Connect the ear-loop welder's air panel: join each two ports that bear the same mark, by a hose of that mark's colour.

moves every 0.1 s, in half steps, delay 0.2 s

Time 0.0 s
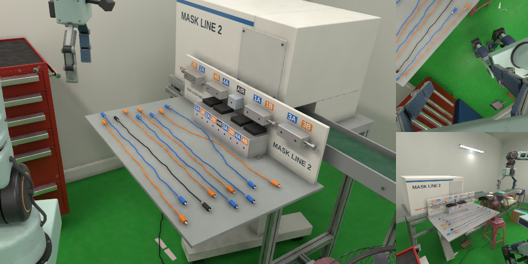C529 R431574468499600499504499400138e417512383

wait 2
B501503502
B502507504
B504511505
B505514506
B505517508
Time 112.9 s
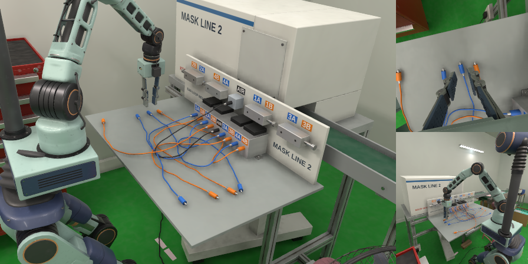C529 R459655606495600507582500558029e423532544

R500538498
R500528500
R498514500
R500506500
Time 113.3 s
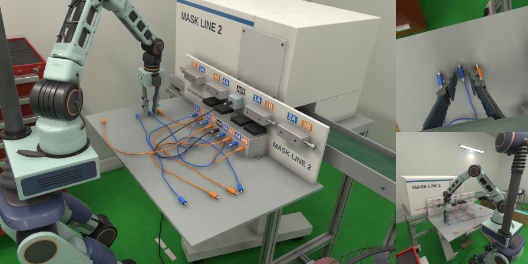C529 R459664606495600507582500557029e425536547

hold
R500500500500500500471
hold
hold
hold
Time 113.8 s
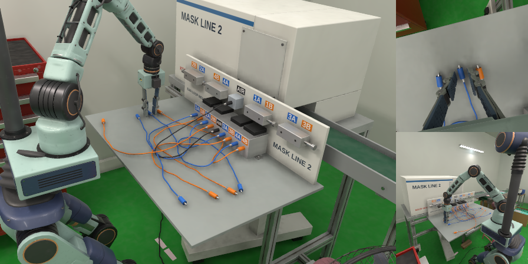C529 R459664606495600507582500557029e425536548

hold
hold
hold
hold
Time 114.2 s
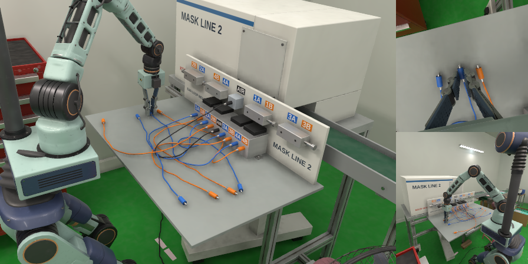C529 R459664606495600507582500557012e425536548

hold
hold
R500476500500506500500
R502450498500514500500
R512434492500522500500
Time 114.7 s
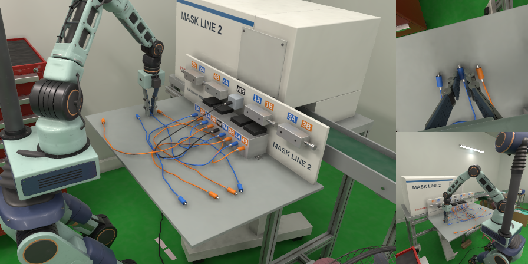C529 R459664606495600507583500556012e425535547

R521432490500530500500
R527434488500536500500e483478476
R530440486500536500500e484484480
R532444487500536500500
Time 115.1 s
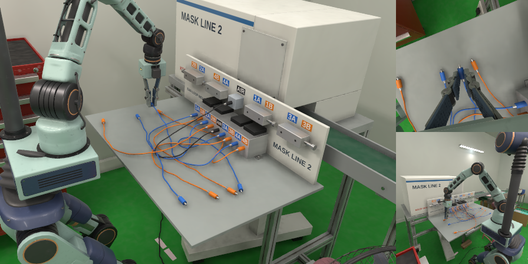C529 R462650605497600508592500540012e421529540

R532444487500536500500
R532446487500534500500
R532450485498536500500
R536456484498536502500
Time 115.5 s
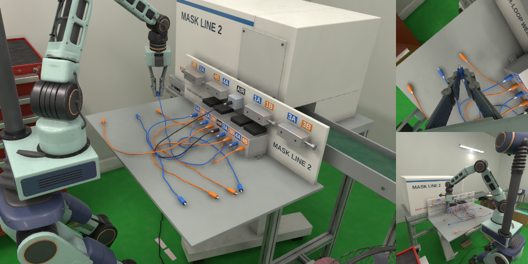C529 R468639602499600509599500516012e420527536

R541462482500536500500
R544472479500534500500
R546478477500536500500
R552488477500536500500
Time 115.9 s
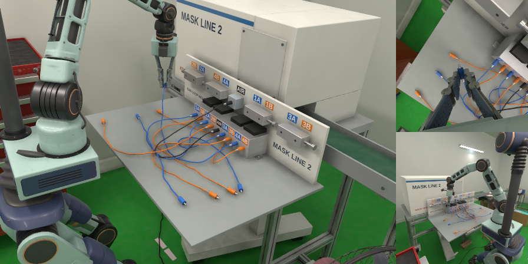C529 R477628598501600509599500485012e420525533

R555496475500534500500
R557500474500536500500
R557502474500536500500
R557502474500536500500e515514518
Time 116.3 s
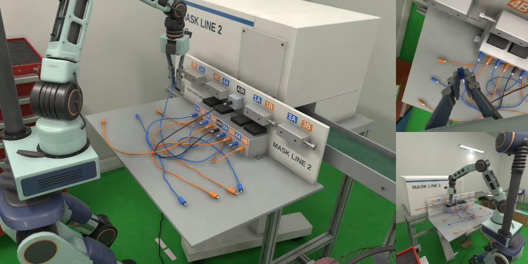C529 R487625593503600508593500462012e422526534

R559504474500536500500
R559506476500534498500
R558510478498534498500
R556514488500536498500
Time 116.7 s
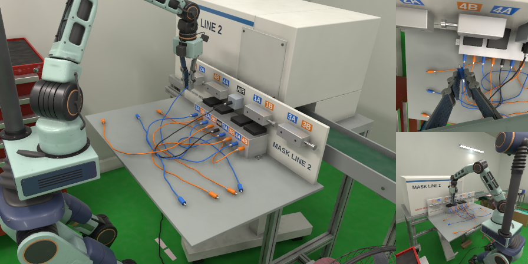C529 R501626586505600507577501436012e428529538

R553520493500532500500
R542518497500526500500
R529514500500518500500
R514506501
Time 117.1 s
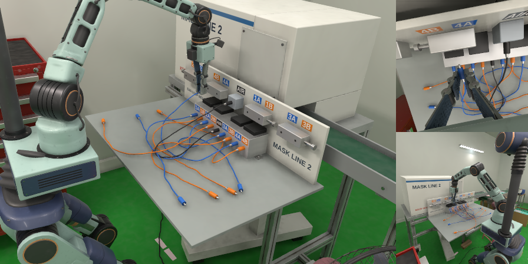C529 R512629584507600505560500420012e432534542

R504502499500502498500
R500500500
hold
hold
